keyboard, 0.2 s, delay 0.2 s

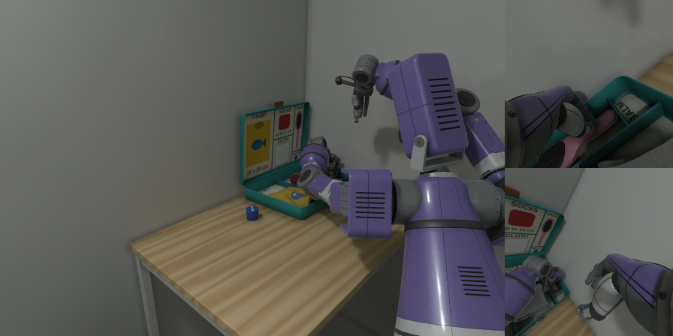R 387 219 1198, 5 99 16, 32 -17 93, 41, tips 15 19 124, 21 75 126, 4 75 125, -13 76 122. L 374 546 1437, 8 99 14, -72 15 -67, 0, tips 14 -45 124, 21 -52 126, 4 -51 125, -12 -51 122. Base. Camera 581, -1 33 94, 100 2 0

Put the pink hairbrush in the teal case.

L> a1 r14 s1 thumb -1 12 8 index 1 -7 4 middle 0 -4 2
